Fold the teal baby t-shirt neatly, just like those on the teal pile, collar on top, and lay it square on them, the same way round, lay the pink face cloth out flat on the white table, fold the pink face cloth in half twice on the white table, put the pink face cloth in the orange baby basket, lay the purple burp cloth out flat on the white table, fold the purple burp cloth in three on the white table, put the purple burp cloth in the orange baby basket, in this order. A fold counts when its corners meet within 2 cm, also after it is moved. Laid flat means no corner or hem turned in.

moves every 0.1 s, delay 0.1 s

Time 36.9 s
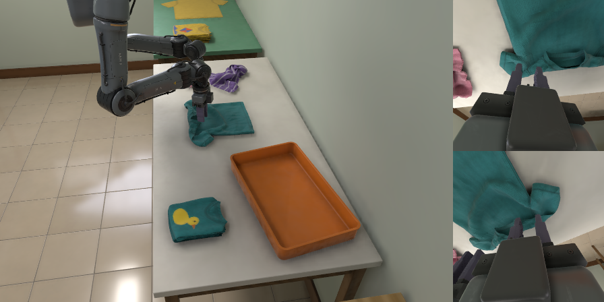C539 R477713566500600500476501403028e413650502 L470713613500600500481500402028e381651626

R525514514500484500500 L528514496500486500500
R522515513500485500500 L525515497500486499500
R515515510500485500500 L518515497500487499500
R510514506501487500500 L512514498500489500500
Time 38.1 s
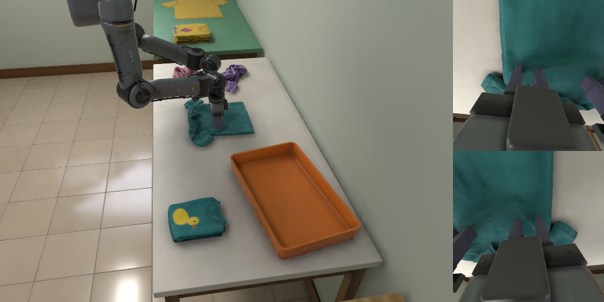C539 R490729573500600500515500401028e425651515 L484729610500600500516500401028e399649626

R498505500 L498505499
R498504500 L498505499
R499503499
hold
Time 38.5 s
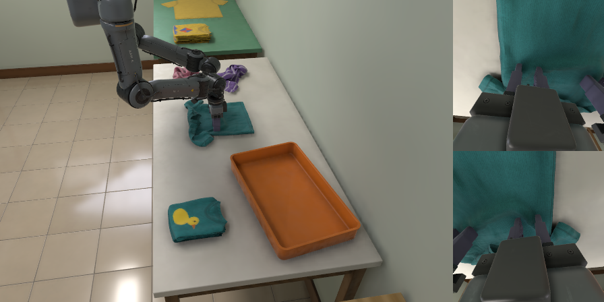C539 R489731573500600500515500401028e425651515 L484731610500600500516500401028e399649626

hold
hold
R497500500 L497500500
R493500499 L494500499
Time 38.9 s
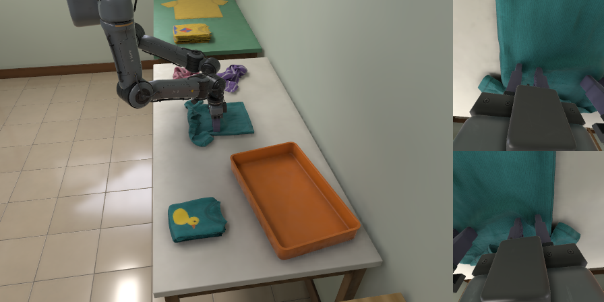C539 R489732573500600500515500401028e424651515 L483732610500600500516500401028e399649626

R491500499 L492501499
R491500499 L491500499
R491500499 L490500499
R489501498 L489501498
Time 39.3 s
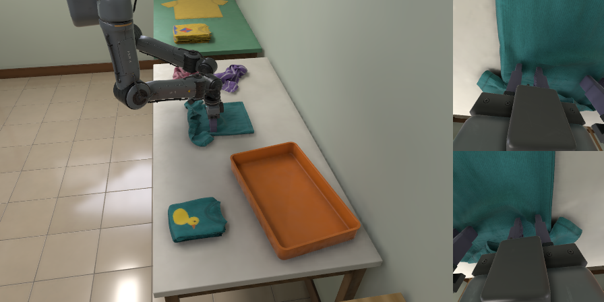C539 R486731573500600500515500401028e422651513 L480732610500600500515500401028e396649626

R486501497 L487500497
R485500498 L484500497
R482500497 L482501498
R481500497 L480501497
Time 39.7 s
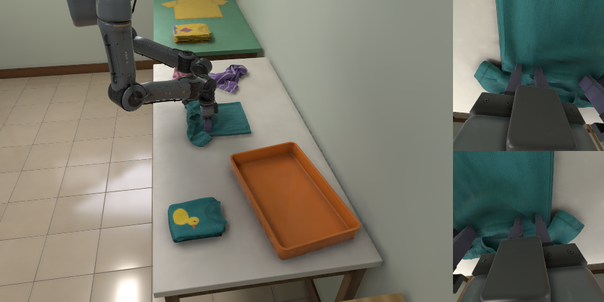C539 R479732572500600500515500401028e419651510 L474732609500600500515500401028e390650627

R478500496 L479500496
R477500496 L476500497e479501508
R475500496 L474500497e478500509
R474500495 L473500498e476500506
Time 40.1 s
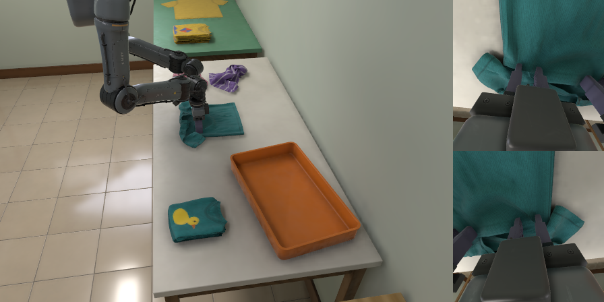C539 R470732570500600500515500401028e414651505 L464732607500600500516500401028e381651629

R472500494 L473500496
R472500493 L472500496500500500500
R473499494 L472500498
R473499494 L472499498
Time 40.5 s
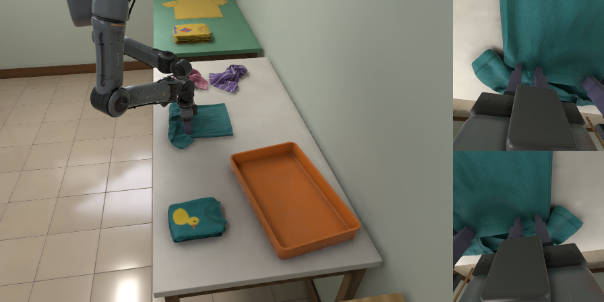C539 R457731567501600500515500401028e409649498 L451732606500600500515500401028e370651632

R473499494e495495483 L473499498
R476499494e497495484 L475499498
R479499494e497496486 L479498499
R482497495e498496488 L482497500
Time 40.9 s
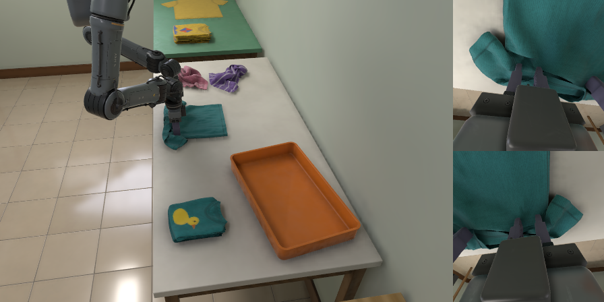C539 R446731565501600500515500401028e407647490 L440731605500600500515500401028e360649636

R486494495500500501500e499496488 L485494501
R489491494e500496488 L488491501
R491489494e501496488 L490489502
R493488495e502496490 L491489502
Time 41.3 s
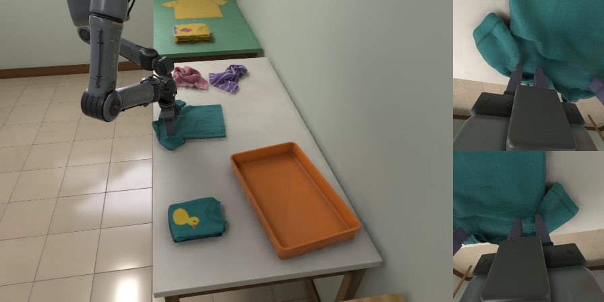C539 R440728562500600500516500401028e406645484 L433728605500600500516500401028e354647638

R494489496e502497491 L493489503
R495490497e503498492 L495490503
R496491497e503498493 L496491502
R497492497e503498494 L496492501
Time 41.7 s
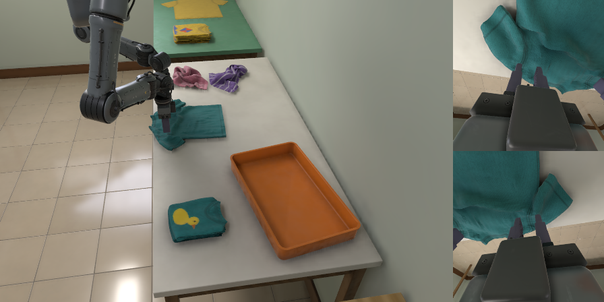C539 R437722560500600500515500401028e408643479 L430723606500600500515500401028e349645639

Re502499497 L497495501
R500499500
hold
hold
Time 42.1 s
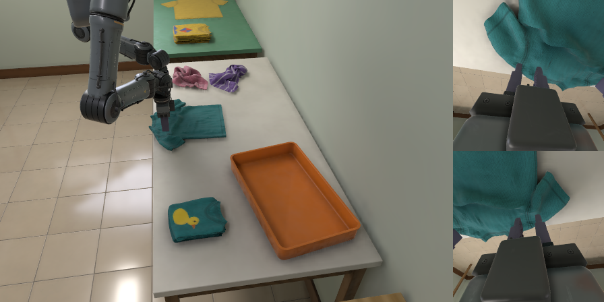C539 R437721560500600500515500401028e408643478 L429721607500600500516500401028e348645639

R505499500 L506499500
R510498501 L512498501
R514497502 L516497502
R515497503 L517497503
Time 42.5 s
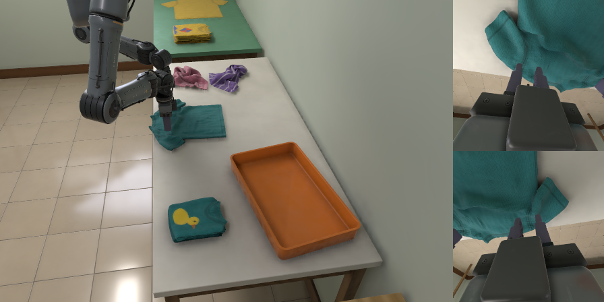C539 R440721560500600500516500401028e407643479 L433721607500600500516500401028e349646638

R517497503 L518498503
R520497503 L521498503
R523498503 L526497503
R526498503 L529498504
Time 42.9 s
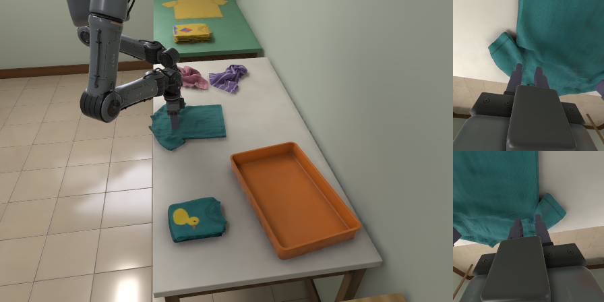C539 R448719562500600500515500401028e406645484 L442720608500600500515500401028e355648634

R530498504 L532498505
R533499505 L534498504
R535499505 L537499505
R537500505 L539500505
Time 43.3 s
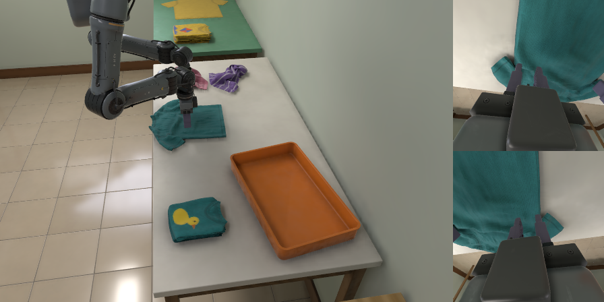C539 R461719563499600500515500401028e407647492 L456719610500600500515500401028e367651629

R541503506500500499500 L542502505
R544506506 L545505506
R544508506 L545509505
R541511505 L541512505
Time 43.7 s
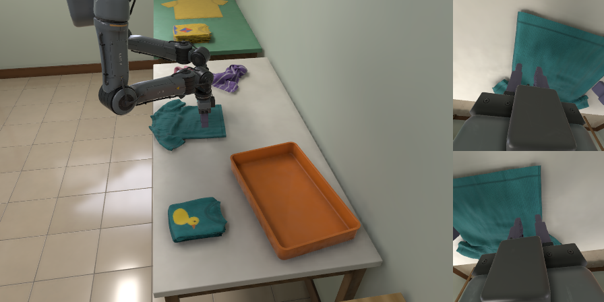C539 R480721566500600500516500401028e413650504 L475721613500600500515500401028e385651627

R531513504 L530512504
R521512503 L520512502
R511511501 L511511501
R506510500 L506510501
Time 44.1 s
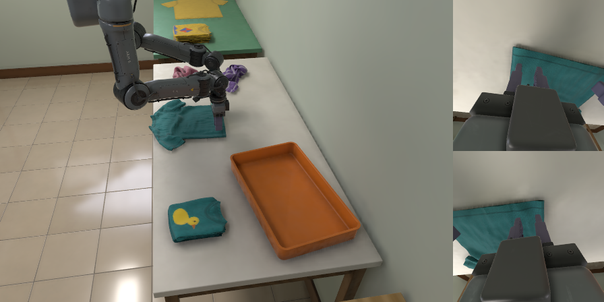C539 R492726568500600500516500401028e422651513 L487726614500600500516500401028e400648627

R503509500 L503509500
R502508501 L502509500
R502508500 L502507501
R501507500 L502506501
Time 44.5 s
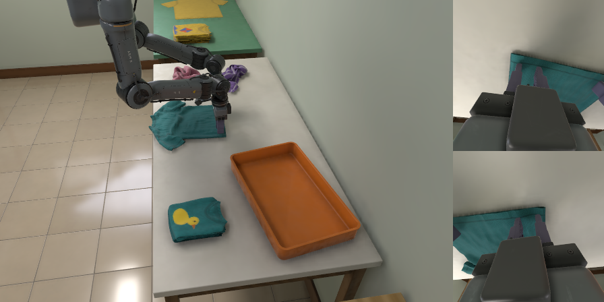C539 R494730568500600500516500401028e424651515 L489730614500600500515500401028e404647627

R501505500 L500506500
R500505500 L500505499
R500505500 L500505500
R500504501 L500504500
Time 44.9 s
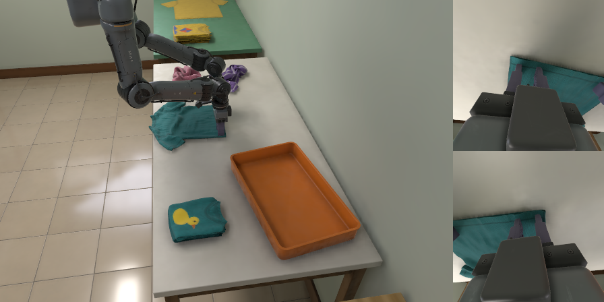C539 R494733568500600500516500401028e425651515 L489733614500600500515500401028e405647627

hold
hold
hold
R502501500 L502502501
R505501500 L504502501
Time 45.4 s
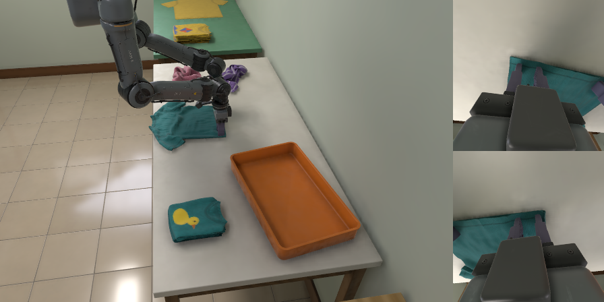C539 R494733568500600500515500401028e425651516 L489733614500600500515500401028e406647627

R508501501 L507501502
R511501501 L509501502
R513501502 L511502502
R515501502 L514501502
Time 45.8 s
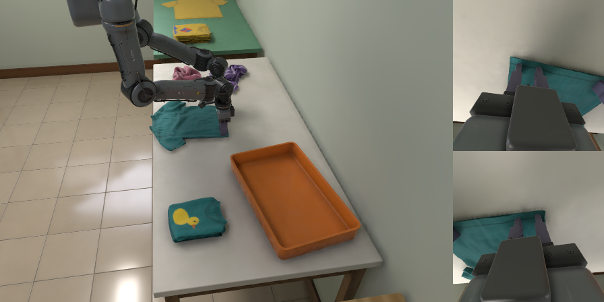C539 R498733568500600500516500401028e427651517 L492733615500600500515500401028e409645627

R519501502 L516501502
R520501502 L518501503
R521501502 L518501503
R520501502 L517502503
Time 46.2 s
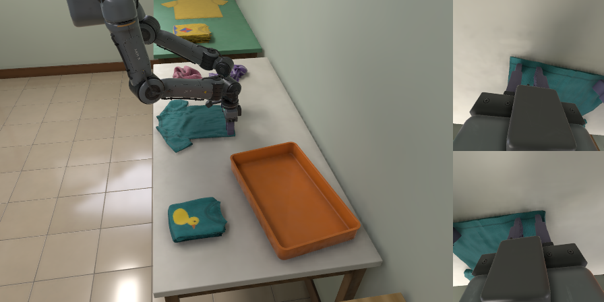C539 R507733570500600500516500401028e435650522 L501733616500600500515500401028e419641626

R518501502 L516502503
R516501502 L514502502
R514501502 L512502502
R511501502 L509502502
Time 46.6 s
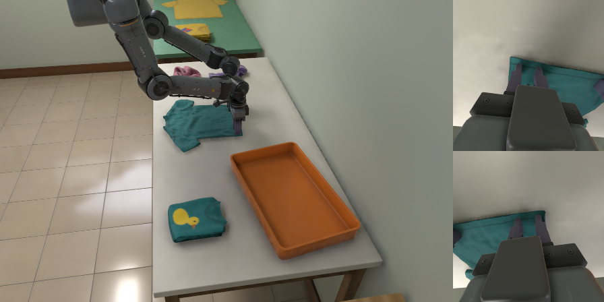C539 R513733571500600500516500401028e440649524 L506733617500600500515500401028e426636626

R508501501 L507502501
R507501500 L505501501
hold
hold
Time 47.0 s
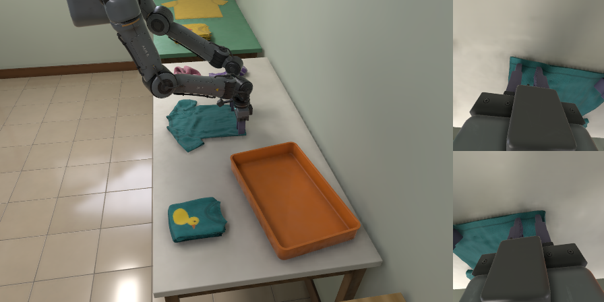C539 R516733571500600500516500401028e444648526 L509733617500600500515500401028e432632625

hold
R500499499 L499500500
R500497499 L499497500
R500495499 L500495500
R500493500 L501494500
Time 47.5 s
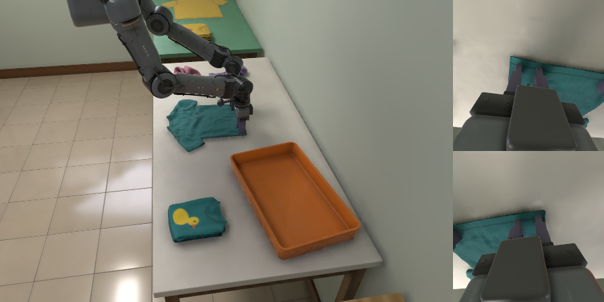C539 R516732571500600500516500401028e443648526 L509732617500600500515500401028e431633626

R500492500 L500492500
R500492500 L499491500
R500491500 L499491500
R500489500500499500500 L500490500500499500500
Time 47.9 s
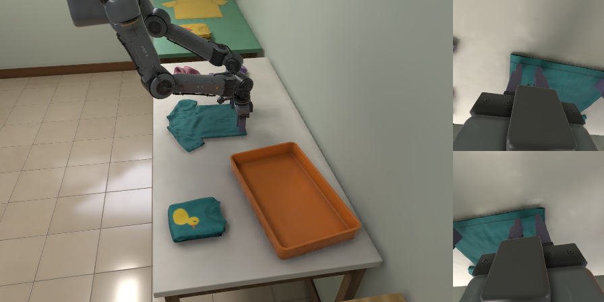C539 R516729571500600500515500401028e443648525 L509729617500600500516500401028e428635626

R499489500500495500500 L500490500500495500500
R496490499500490500500 L499490500500490500500
R491490497500486500500 L498490500500486500500
R485491496500484500500 L497490499500484500500
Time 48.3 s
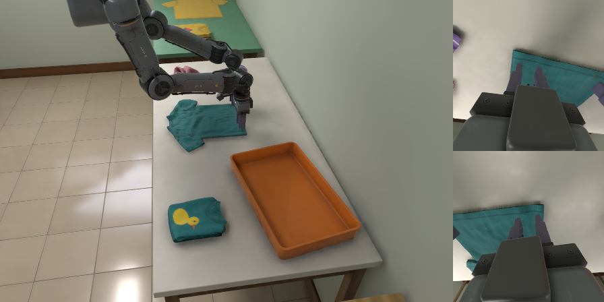C539 R515724571500600500526500403028e440649522 L509724618500600500526500403028e424638625

R479491494500484500500 L495491499500484500500
R474491493500484500500 L494491499500484500500
R469492492500484501500 L493492499500484500500
R468493491500485501500 L493493499500485500500
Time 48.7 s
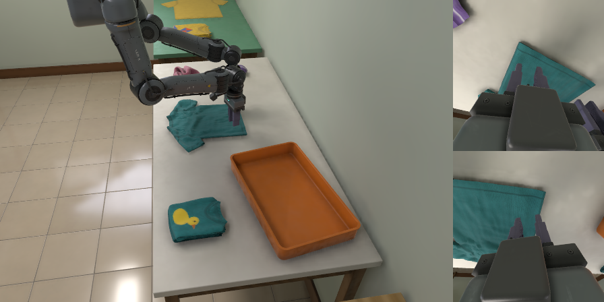C539 R505720568501600500549500413028e430651516 L507720617500600500549500413028e419641624

R468495491500486500500 L493495500500486500500
R468496491500487500500 L494496500500488500500
R470497492499489500500 L494497499500490500500
R474498493500491500500 L494497499500491500500
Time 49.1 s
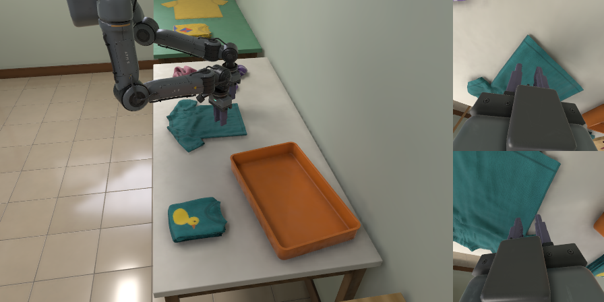C539 R493717564500600500565500424028e421651510 L504718617500600500564499423028e416642623

R478498494500493500500 L495498500500492501500
R480499494500494501500 L496499500501493501500
R483499495500495501500 L497499500501494500500
R486499496500496500500 L497499500500496500500
